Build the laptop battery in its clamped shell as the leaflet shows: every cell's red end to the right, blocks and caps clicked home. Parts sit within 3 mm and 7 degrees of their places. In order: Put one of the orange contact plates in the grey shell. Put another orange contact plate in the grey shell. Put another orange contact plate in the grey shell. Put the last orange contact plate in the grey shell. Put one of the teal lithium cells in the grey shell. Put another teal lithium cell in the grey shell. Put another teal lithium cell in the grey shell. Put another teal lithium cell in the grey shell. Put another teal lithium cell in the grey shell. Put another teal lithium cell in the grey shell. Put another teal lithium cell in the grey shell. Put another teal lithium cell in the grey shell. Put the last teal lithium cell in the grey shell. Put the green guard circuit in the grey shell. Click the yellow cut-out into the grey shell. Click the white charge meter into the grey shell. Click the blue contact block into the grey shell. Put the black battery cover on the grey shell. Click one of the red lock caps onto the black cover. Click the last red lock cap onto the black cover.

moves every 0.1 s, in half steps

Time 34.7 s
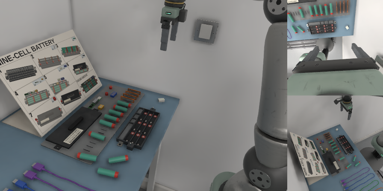C533 R529564436500600500538500593110e572511357

hold
R493500493503500504500
R481500482506500511500
R463500465509500523500
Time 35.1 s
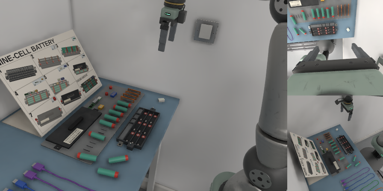C533 R526564434494600503538500593110e574510355

R444502449513500533500
R433500439516500540500
R431498437518500542500
R442498448515500534500
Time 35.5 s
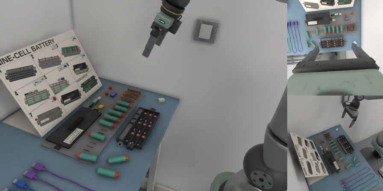C533 R511564421466593514538500593110e585508341

R460498463510500525500
R477500481506498515500
R491498491
hold
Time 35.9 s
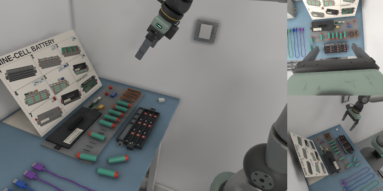C533 R507564417457589518537500593110e590508337

hold
hold
hold
R502490500
R504484499
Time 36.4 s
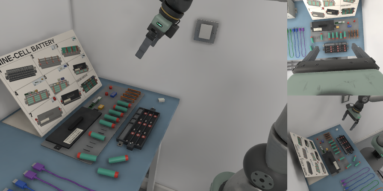C533 R508562417457589517537500593110e590508336

R503492504
R497510510497500496460
R491534521497500492460
R486556532497500490460
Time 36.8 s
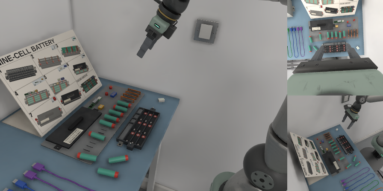C533 R506567420460590516537500593069e587508339

R482574545494500487460
R479586553494500485460
R478594556494500485481
R478594556494502485500
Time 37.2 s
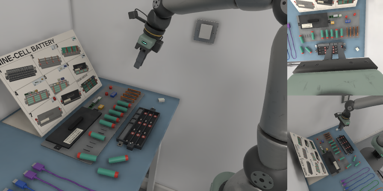C533 R502586431471595511537500593016e573510352

R476594558494502483500
R476594558494500483500
R478594556494500485500
R478594556494500485500
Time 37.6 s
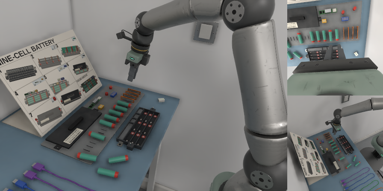C533 R496607444484599506537501593016e557518369

R476592556494500483500
R476592556494500483500
R481584551496500486500
R484572543496500488500
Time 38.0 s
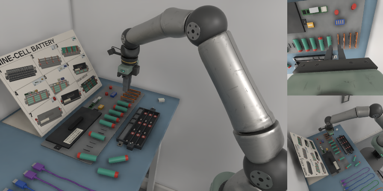C533 R492626456496600501537500593016e542533384

R486550530497500492500
R491532519497500494500
R497518510
R499512504
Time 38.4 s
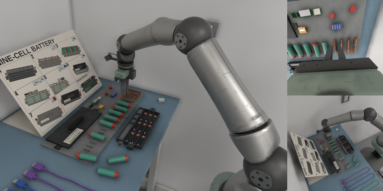C533 R490633460500600499537501593016e537541390

R500506500
hold
hold
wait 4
R500504498
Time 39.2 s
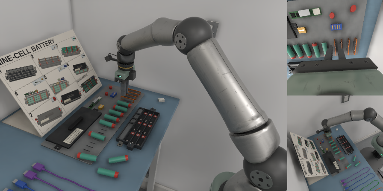C533 R490634460500600500537501593016e537541390

R502512498
R502518498
R500520500
R500516500
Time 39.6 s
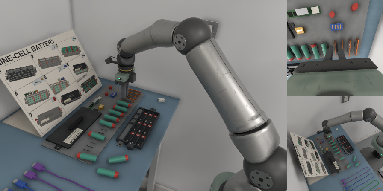C533 R490637459500600500537500593016e536542391

R500510500
hold
hold
R500500500502500500484
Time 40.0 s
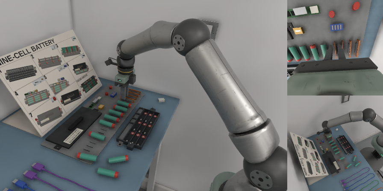C533 R490638459500600500537501593016e536542391

hold
hold
hold
hold
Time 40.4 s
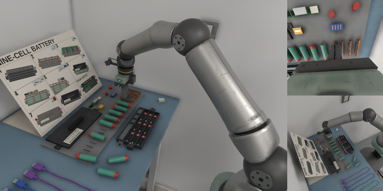C533 R490638459500600500537500593002e536542391

hold
hold
hold
R500486500
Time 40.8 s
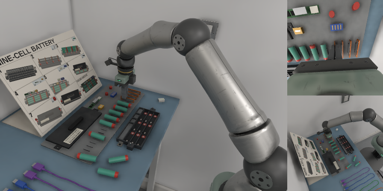C533 R490638459500600500537500593002e536542391

R500472498
R501472492
R503482481
R506488455
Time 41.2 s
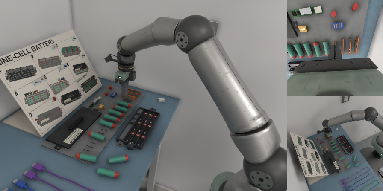C533 R490633457500600500537500593002e538539388

R507492424500500502500
R510494400
R514496385500500502500
R513498379500500502500
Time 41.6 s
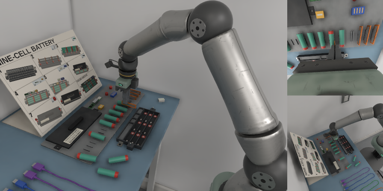C533 R493632437498600501537500593002e543527375

R513498379500500502500
R513500379500500502500
R514500381500500502500
R512502385498500502500
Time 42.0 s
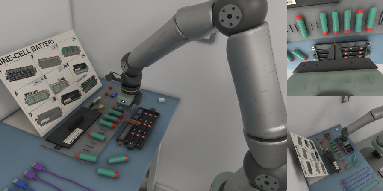C533 R496632410496600502537499593002e551518360

R511504393498500502500
R509502418500500502500
R507502447
R503508475
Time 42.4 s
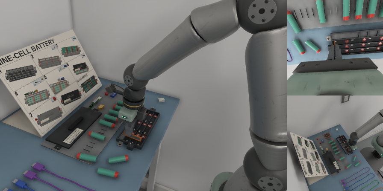C533 R498633392494600503538500593002e557513352

R499512492
R500510498
hold
hold
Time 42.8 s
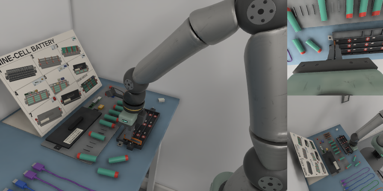C533 R498634390495600502538500593002e556514352

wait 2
R500502500
R498506500
R498508498
R499506496
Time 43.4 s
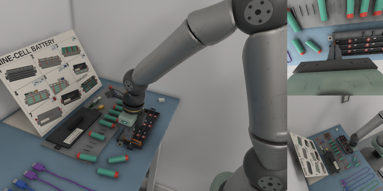C533 R498636390495600502538500593002e556514353

R501504496500500498500
R500506500497500494500
R500508500495500493500
R500508500497500494500
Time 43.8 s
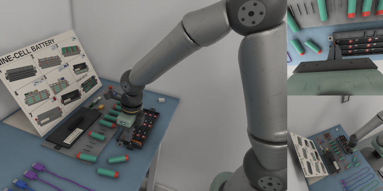C533 R498637390498600500538500593002e553515354

R500504500499500496500
R500502502500502498500
hold
R502504502
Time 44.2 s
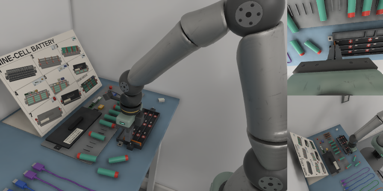C533 R498637390499600500538500592002e552516354

R500506502
R500508502
R500508500
R500506500500498500500
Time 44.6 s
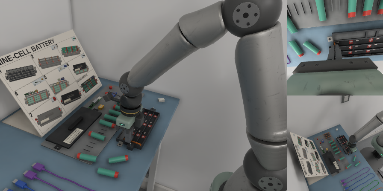C533 R498639390500600500538500592002e552516354

R500506500
hold
hold
R500502500500500500511
hold
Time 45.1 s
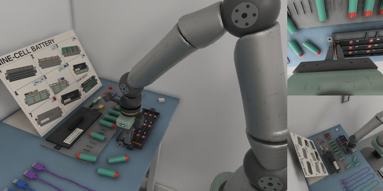C533 R498639390500600500537500593013e551516355

hold
hold
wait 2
R500490500
R500480502500500500503
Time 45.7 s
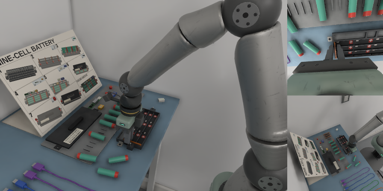C533 R498638390500600500537500593013e552516354

R500482514
R499492533
R499496563
R499494591
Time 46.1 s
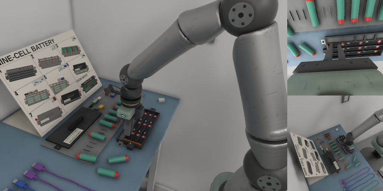C533 R498636400500600500537500593016e551517357

R498494611
R499494619
R499494621
R497494622
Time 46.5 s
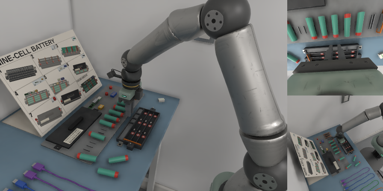C533 R497634427500600499537501593016e546523369

R497496620
R499496619
R498494617
R497494609
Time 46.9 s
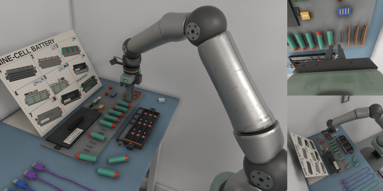C533 R496633453500600499537501593016e542533384

R498496585
R498498559
R498502531502502500500
R499508510
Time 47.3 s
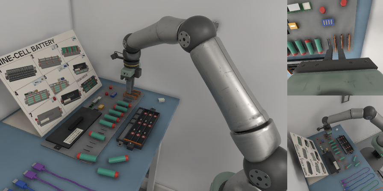C533 R496633464500600500538500592016e540541392

hold
hold
hold
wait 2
R500508500
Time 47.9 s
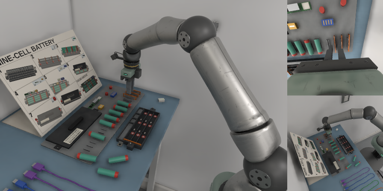C533 R496633464500600500538500592016e540541392

R500516500
R500520500
R500520500
R500516500
